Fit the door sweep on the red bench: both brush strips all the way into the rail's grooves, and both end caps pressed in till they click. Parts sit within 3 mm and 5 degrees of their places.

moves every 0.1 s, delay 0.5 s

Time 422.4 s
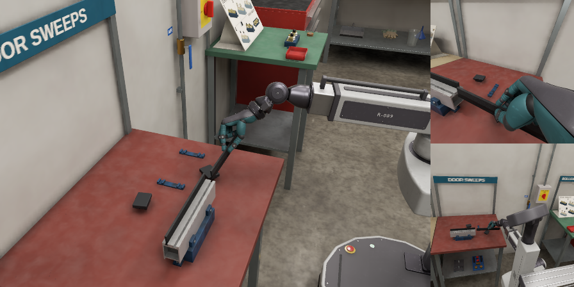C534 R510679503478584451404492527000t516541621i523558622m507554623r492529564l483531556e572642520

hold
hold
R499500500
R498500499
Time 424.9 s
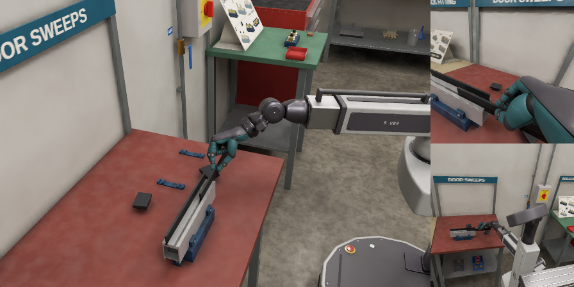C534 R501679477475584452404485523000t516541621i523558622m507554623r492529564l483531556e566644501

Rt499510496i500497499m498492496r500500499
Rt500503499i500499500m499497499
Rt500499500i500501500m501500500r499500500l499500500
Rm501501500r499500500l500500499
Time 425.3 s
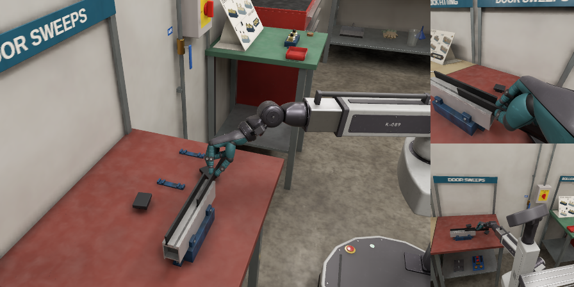C534 R499679474475584452404484523000t515540622i523557622m507554623r492529564l483531556e564644497

Ri500501500r500500499l501500500
Rt500500499i500501500m500501499r501500500l501500500
Rt500497500i500503501m500503500
Rt500493500i500506501m500509500r500500503l500500502
Rm499507500r499499506l500500508
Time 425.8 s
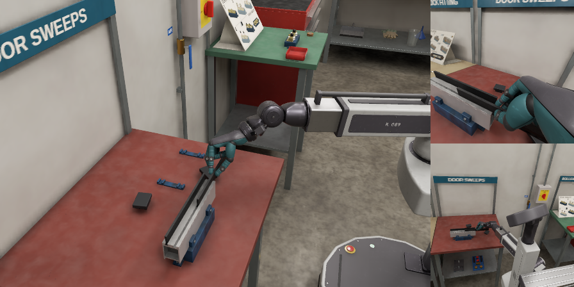C534 R500679474475584452404484523002t516539622i524558622m507554623r492529564l483531556e564644497

Rt499497500i500503500r499501509l500499509
Ri500499500l500500506
Rr500501505l500500505
R500500502i500499500r500501503l500500504
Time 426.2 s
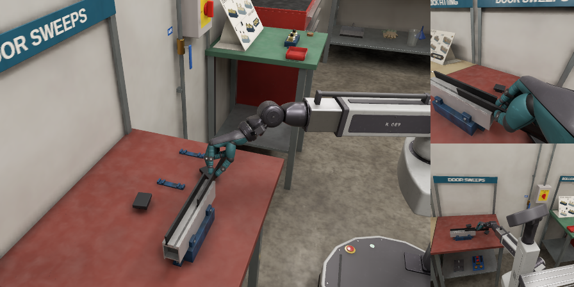C534 R500679474475584452404484523005t516538622i523559622m508556623r493529564l483531556e564644497

R502500507r500501503l500500504
R504500514r500501502l500501502
R508500526r500501502l500501502
R512500536l500501502
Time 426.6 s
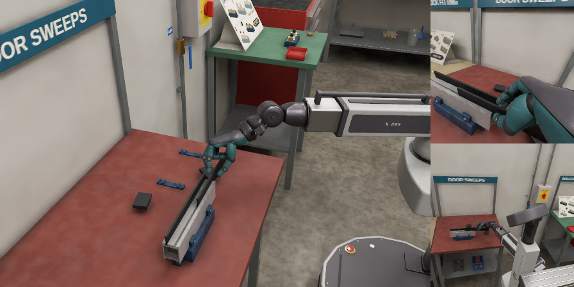C534 R500679474475584452404484523016t515532622i523564623m507563623r492529573l482530564e564644497

R515500544l500501503
R516500547l500501502
R517500548
R517500547
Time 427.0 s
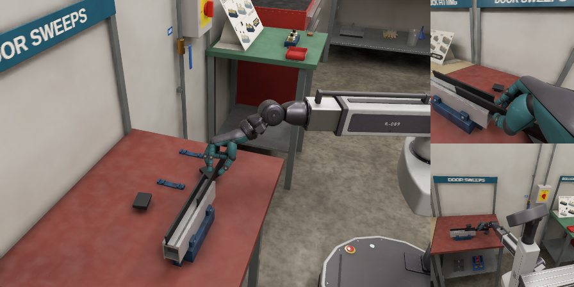C534 R500679477474584452404484523016t515532622i524563623m507563623r492531577l482531568e565645500

R517503536
R515505522
R509505505
R502504492
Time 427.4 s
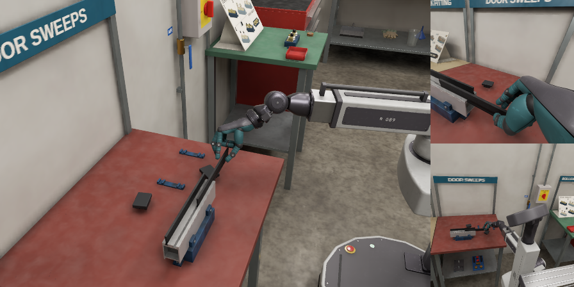C534 R507679494474583451404484523016t515532622i524563623m507563623r492531578l482532570e571645514

R497502486
R494501483
R491500476
R488500469
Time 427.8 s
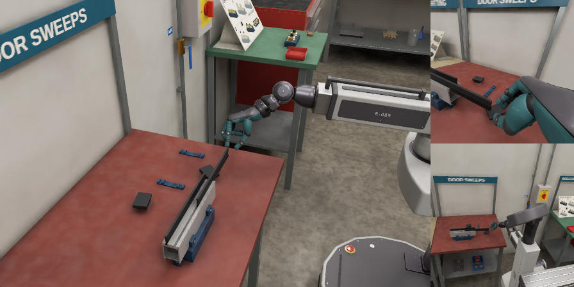C534 R514680510474583451404484523016t515532622i524563623m507563623r492531578l482532570e579646526

R486499464
R486500462
R486500463
R486500465
